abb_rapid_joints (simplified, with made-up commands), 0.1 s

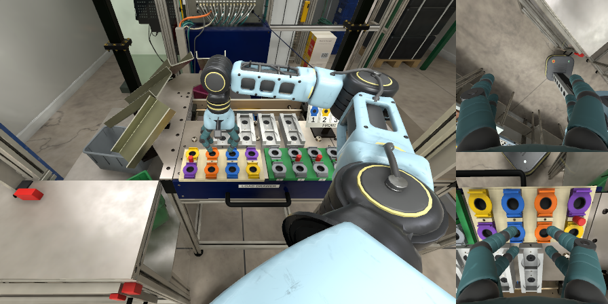R joints 84 72 -82 112 90 -93 -8, 433 -311 79, -1 1 -100, 67 74 0, 44, tips 19 -30 131, 19 30 131, -19 30 131, -19 -30 131. L joints 8 145 2 69 -39 115 -102, 328 464 448, 0 0 -100, 0 -100 0, 112, tips 19 66 131, 19 -66 131, -19 -66 131, -19 66 131. Torso joints 706. Base. Head -42 48. Camera 111 -53 505, 50 -45 -75, -67 -74 0
T_ROB_R: MoveAbsJ [83.7,71.6,-81.8,112.0,89.5,-92.8,-7.8], v10, fine, tool0;
T_ROB_R: g_MoveTo 43.9;
T_ROB_R: Set_thumb [18.6,-29.9,131.4];
T_ROB_R: Set_index [18.6,30.2,131.3];
T_ROB_R: Set_middle [-18.6,30.1,131.1];
T_ROB_R: Set_ring [-18.6,-30.0,130.9];
T_ROB_L: MoveAbsJ [7.6,144.8,1.5,69.4,-38.8,115.0,-101.7], v10, fine, tool0;
T_ROB_L: g_MoveTo 111.7;
T_ROB_L: Set_thumb [18.6,66.1,131.1];
T_ROB_L: Set_index [18.6,-66.1,131.0];
T_ROB_L: Set_middle [-18.6,-66.1,131.0];
T_ROB_L: Set_ring [-18.6,66.1,131.0];
Set_torso [706.2];
Set_base [0.0,0.0,0.0];
Set_head [-41.9,48.1];

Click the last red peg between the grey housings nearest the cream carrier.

T_ROB_R: MoveAbsJ [84.4,58.6,-82.5,103.3,87.8,-93.1,-3.6], v600, fine, tool0;
T_ROB_R: g_MoveTo 44.2;
T_ROB_R: Set_thumb [18.6,-30.1,131.5];
T_ROB_R: Set_index [18.6,30.3,131.5];
T_ROB_R: Set_middle [-18.6,30.3,131.1];
T_ROB_R: Set_ring [-18.6,-30.3,130.9];
T_ROB_L: MoveAbsJ [7.7,144.8,1.5,69.4,-38.8,115.0,-101.7], v10, fine, tool0;
Set_head [-41.8,48.0];
